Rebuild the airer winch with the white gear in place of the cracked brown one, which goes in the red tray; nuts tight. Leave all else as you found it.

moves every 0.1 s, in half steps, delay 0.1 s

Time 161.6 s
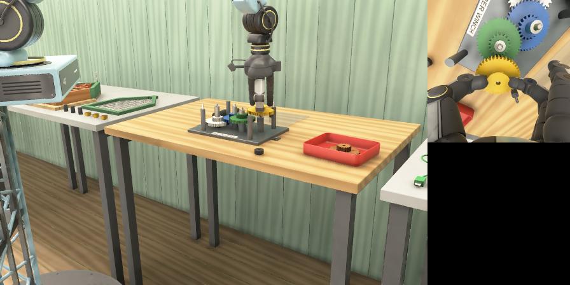C518 R537570569501600504514496599034t500469657i530600675m500527660r470594676e471417524

R500514500
R500514500
R500512500
R500512500
hold
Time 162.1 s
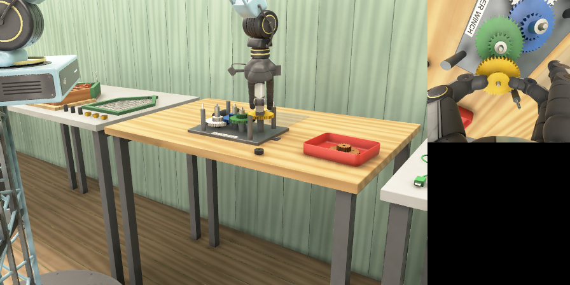C518 R537573569501600504514496599034t500469657i530600675m500527660r470594676e472419525

hold
R500502500
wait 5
Rt500503499m500496499
Rt500501500m500499500
Rt500499500m500501500
hold
Rt500499500m500501500
R500500500t500498500
R500484500t500497500m500502500
R501464502t500497500
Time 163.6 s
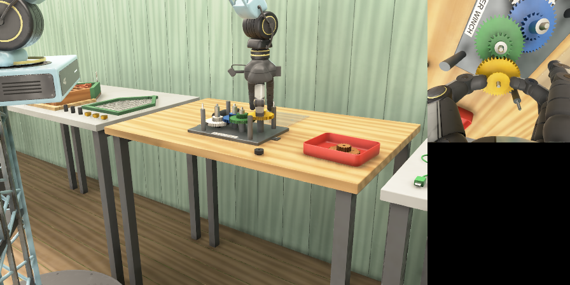C518 R537573569501600504514496599038t500467657i530600675m500529660r470594676e472418525

R503442505t500498500i500503498m500502500r500504498
R503432512t500500501i500514491r500516491
R513444535i500515491m500501500r500520489
R517466556i500516489r500520488
R521490562i500512490r500515489
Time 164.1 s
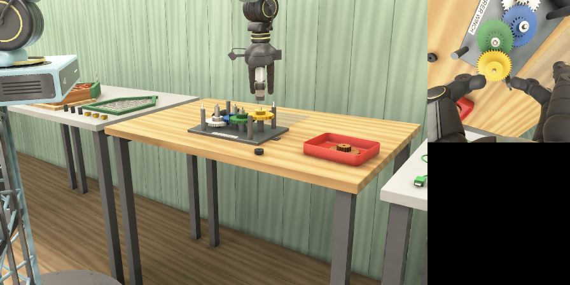C518 R538559572502600504514496599042t500466658i530610668m500531660r470607670e467412524

R516502551i500509492r500510492
R508504528i500507494
hold
Rr500503497
hold
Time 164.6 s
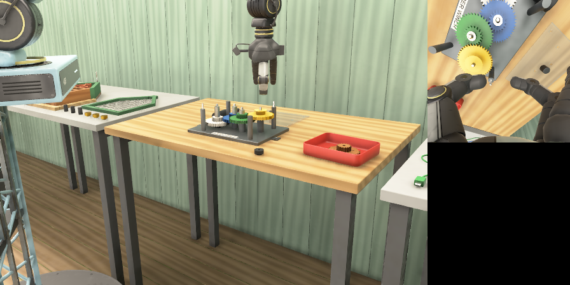C518 R541558583501600503514496599042t500466658i530624657m500531660r470623659e469416530

Rm500501500
Rt500494507i500495504m500508507r500498502
R500502500t500478517i500485512m500525517r500488509
Rt500457519i500474517m500545518r500477514
Rt500450512i500471517m500549511r500478514
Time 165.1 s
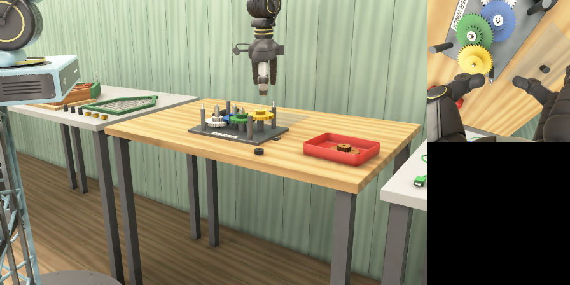C518 R541558583501600504514496599070t500454670i530616664m500547673r470614666e469416529

Rt500465504m500534502r500485508
Rt500480498r500490504
Rt500491497m500504499r500493502
Rt500495498
Rt500499498i500497500m500499499r500497500
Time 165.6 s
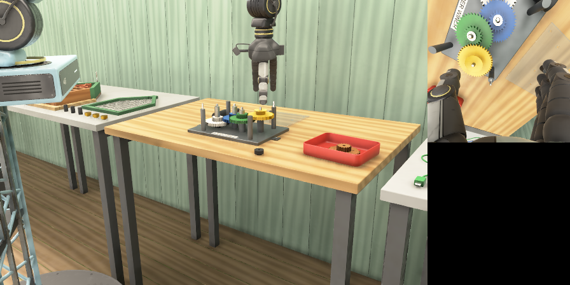C518 R541558583501600504514496599152t500410677i530591678m500590678r470591678e469416529

R502498503503502501500t500504499i500494500m500495499r500495500
R503494508504506500500t500508500i500491500m500492500r500492500
R506488513504510500500t500509500i500490500m500491500r500490500
R505484518502514499500t500510500i500490500m500490500r500490500
R508484523500516500500t500509500i500490500m500490500r500490500
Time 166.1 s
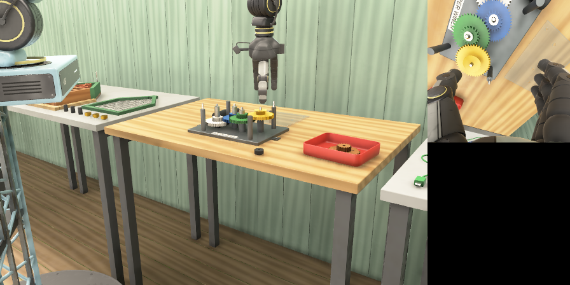C518 R542556585501600506519494598139t500417676i530580678m500580678r470580678e468415530

R508488528500520500500t500507500i500490500m500489500r500489500
R510494530500522500500t500506500i500489500m500489500r500489500
R511498531500524500500t500506500i500489500m500489500r500489500
R511504531500524500500t500507500i500489500m500489500r500489500
R511510531500524500500t500508500i500489500m500489500r500489500
